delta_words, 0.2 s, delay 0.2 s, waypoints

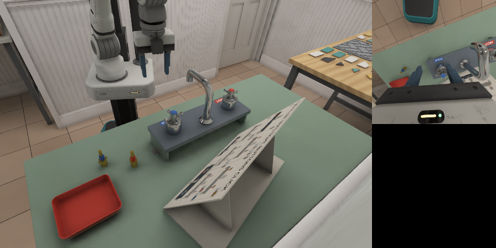R -80 334 599, 0 100 0, 94 0 34, 62. Camera 1414, 3 68 73, 100 -5 0

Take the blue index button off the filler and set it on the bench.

R right 40 down 40 near 60 ccw 12 close 20
